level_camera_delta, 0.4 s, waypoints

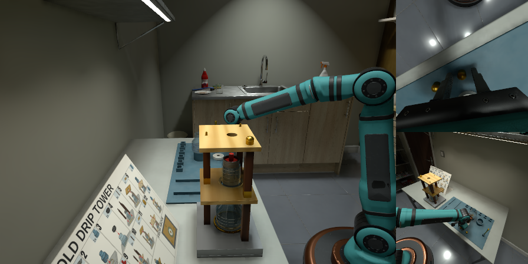R 171 538 1122, 1 100 -1, -26 -1 -97, 44. Camera 562, -1 33 94, 100 2 0

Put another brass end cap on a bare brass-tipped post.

R500500500501500500456
